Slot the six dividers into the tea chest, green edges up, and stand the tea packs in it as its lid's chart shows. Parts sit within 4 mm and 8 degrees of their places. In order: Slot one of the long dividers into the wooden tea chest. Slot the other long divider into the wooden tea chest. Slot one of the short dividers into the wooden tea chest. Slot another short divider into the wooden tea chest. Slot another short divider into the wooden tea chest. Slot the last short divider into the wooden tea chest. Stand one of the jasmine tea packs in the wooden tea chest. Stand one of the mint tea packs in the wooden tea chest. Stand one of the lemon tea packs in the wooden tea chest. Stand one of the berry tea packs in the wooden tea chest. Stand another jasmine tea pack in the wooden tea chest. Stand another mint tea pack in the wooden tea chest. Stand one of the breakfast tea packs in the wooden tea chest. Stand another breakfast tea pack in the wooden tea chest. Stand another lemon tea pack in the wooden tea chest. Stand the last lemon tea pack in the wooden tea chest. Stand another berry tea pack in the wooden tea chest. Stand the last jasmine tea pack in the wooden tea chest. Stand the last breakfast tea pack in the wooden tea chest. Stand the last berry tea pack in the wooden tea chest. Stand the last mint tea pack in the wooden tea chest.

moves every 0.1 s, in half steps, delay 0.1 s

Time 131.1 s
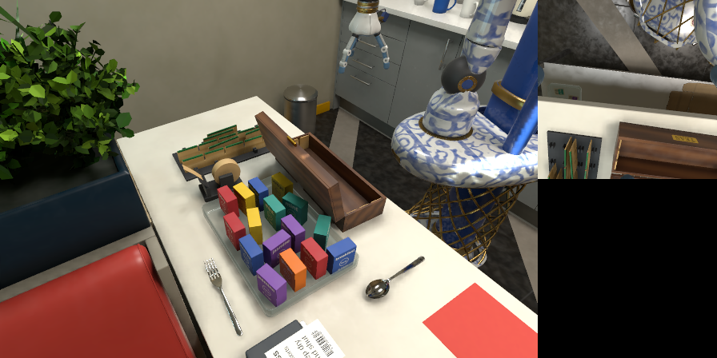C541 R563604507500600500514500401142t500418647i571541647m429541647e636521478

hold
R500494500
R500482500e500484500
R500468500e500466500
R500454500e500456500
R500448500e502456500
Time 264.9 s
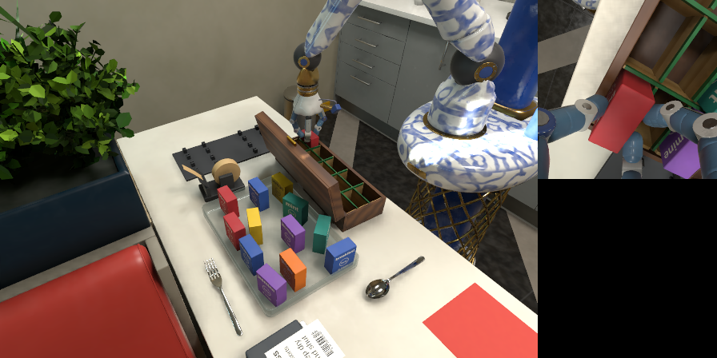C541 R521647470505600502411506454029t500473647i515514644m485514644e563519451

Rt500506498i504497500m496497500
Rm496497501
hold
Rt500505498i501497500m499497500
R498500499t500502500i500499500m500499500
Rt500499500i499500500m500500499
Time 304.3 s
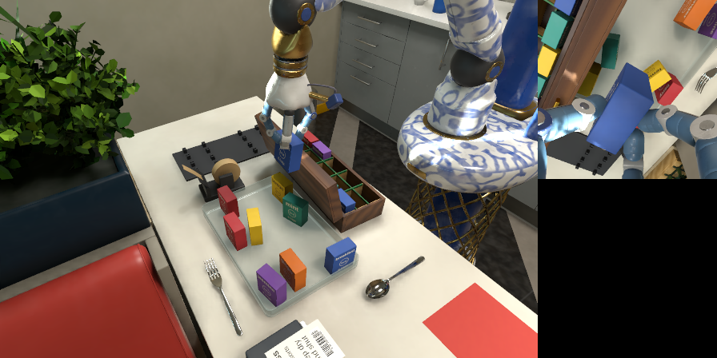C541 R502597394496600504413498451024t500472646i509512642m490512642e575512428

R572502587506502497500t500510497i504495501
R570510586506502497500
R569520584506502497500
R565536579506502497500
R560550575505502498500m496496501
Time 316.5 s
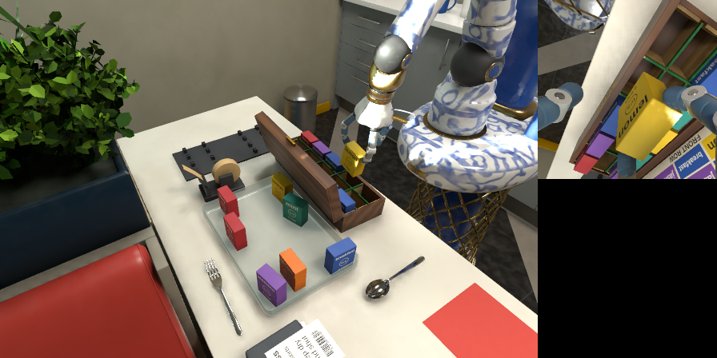C541 R551627425493599512411499454073t500450646i536521647m463521647e601500439

hold
R500500500
hold
R500502500
R501508498502502501500
R501520498
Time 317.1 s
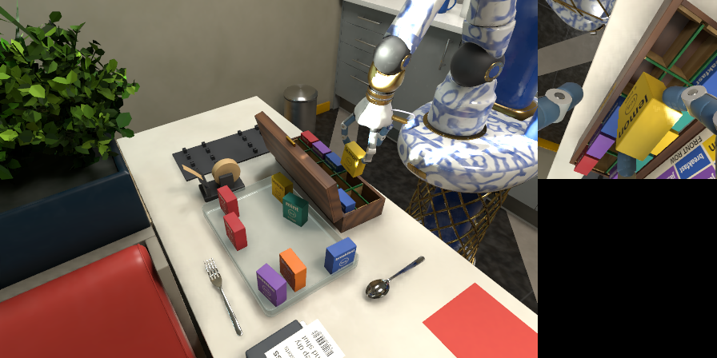C541 R551627425494599512411500454073t500450646i536521647m463521647e600501439

R500530500
R500530500
R500524500
R502516496500500500500
R504512493
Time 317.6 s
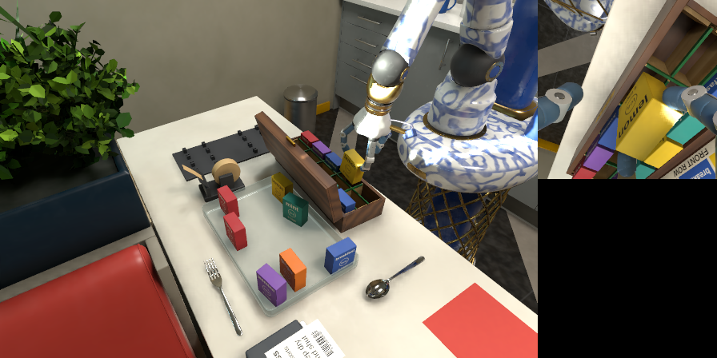C541 R552634424494599513411500455073t500450646i536521647m463521647e594502436

R502510496498500499500
R499510502496500498500
R496516507491500495500
R496520512489500494500
R495526513488500493500
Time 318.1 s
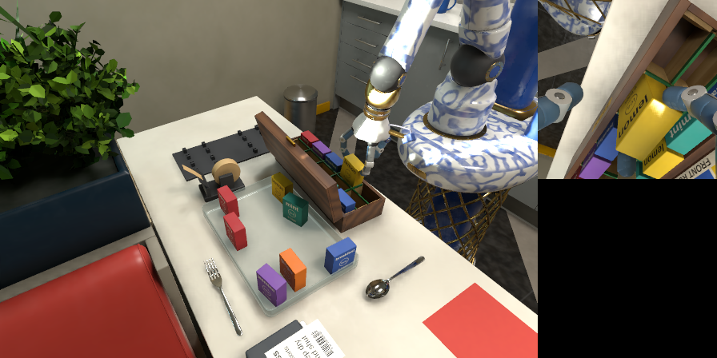C541 R552637424496599510411501455073t500450646i536521647m463521647e590504435

R496528512488500493500
R496522507490500497500
R498514504494500499500
R501506503
hold
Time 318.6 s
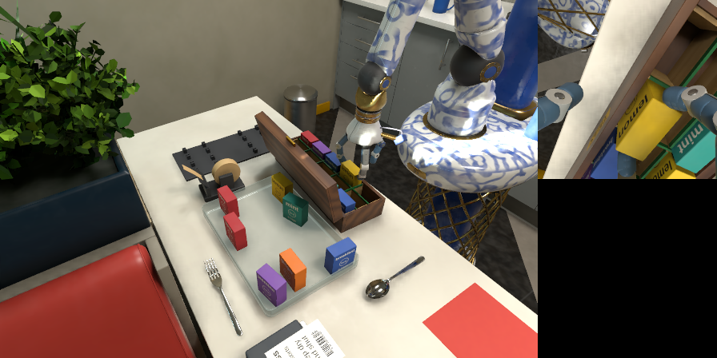C541 R551643426500600501411501455073t500450646i536521647m463521647e582507439

hold
hold
Ri508505500m492505500
Ri512507500m488507500
Ri513507500m487507500
Ri506503499m495503499
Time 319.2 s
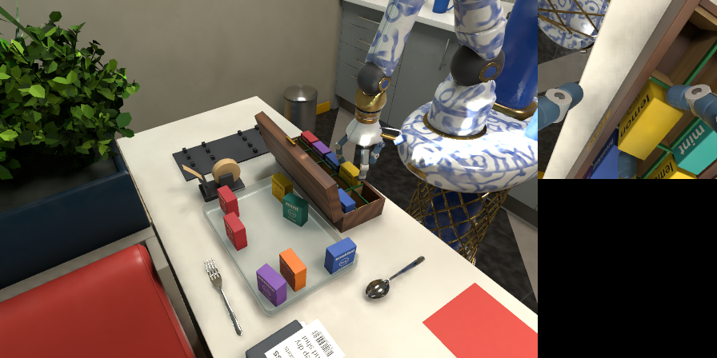C541 R551644426500600501411500455081t500450646i541524648m458524647e582507439

Ri498499499m503499499
Ri495497500m506497500
Ri496497500
Ri497498500
hold
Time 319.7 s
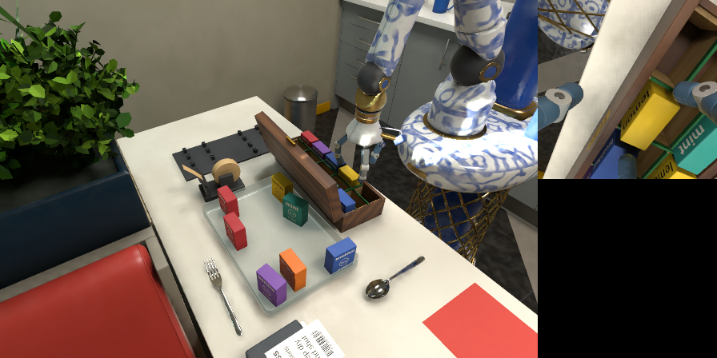C541 R551644426500600501411500455084t500451646i544525647m457525647e582507439

hold
R500492500i500501500
R500482500
R500470500m499500500
R500460500501502498500
R500452500500520500500
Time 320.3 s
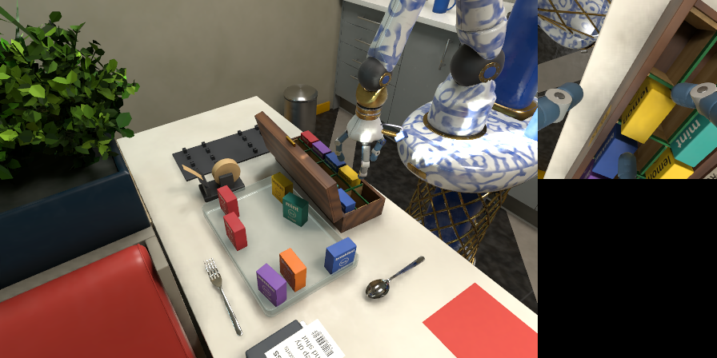C541 R551640426500600501411500455082t500450646i542525647m458524647e586505440

R502444501499538502500
R502440501499556502500
R497438501497566501500
R489442499497570501500
R486446497497570501500
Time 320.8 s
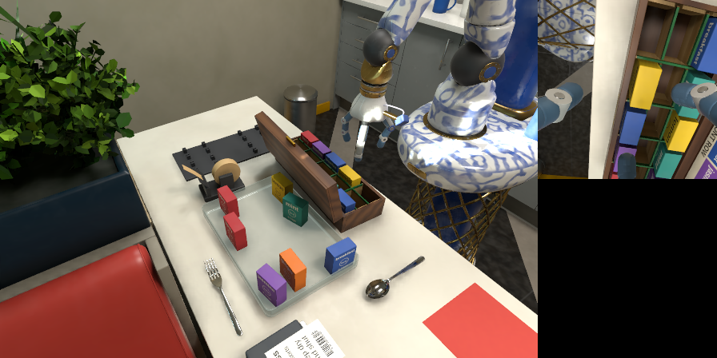C541 R551625426499600500400499491083t500450646i542525647m457524647e602500442

R480454496499570502500
R471460496500570500500
R456466493499570497500
R444472491500570496500
R431484489501570494500
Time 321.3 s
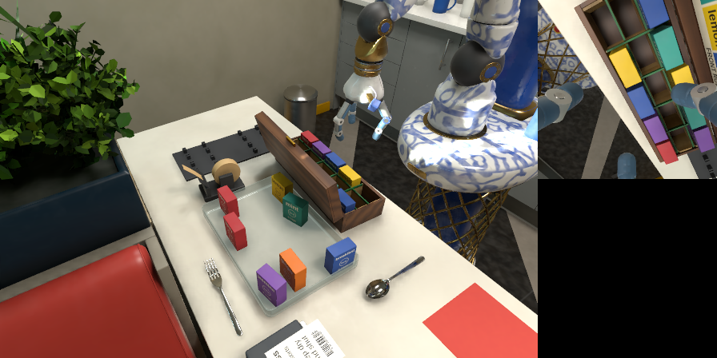C541 R544613425498600500416499554083t500450646i542525647m457524647e606499443

R423492487503570495500
R418498484503570495500e422522493
R416500483504570497500
R415502485504570497500
R415502485506570497500
